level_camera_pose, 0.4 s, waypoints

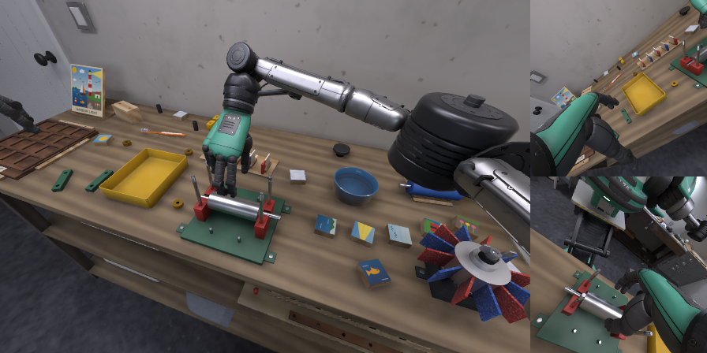R -54 314 336, 0 100 1, -35 0 -94, 57, tips 15 10 125, 24 83 126, 6 83 126, -10 40 66, -21 39 59. L -456 211 309, 0 100 -1, -32 -1 -95, 96, tips 15 12 123, 23 -106 124, 6 -106 125, -10 -40 66, -21 -39 60. Base. Head -7 36. Camera 451, 1 67 74, 100 -2 0
R486578334500600501465500406057t500500500i500500500m500500500r500500500l500500500 L386553327500600499468499405096t500500500i500500500m500500500r500500500l500500500 B500500500 E500500

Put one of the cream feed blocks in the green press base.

R506566337499600507426504433057l501500499 L386553327500600499469499405096i499500500l500500501 B500501500 E499500
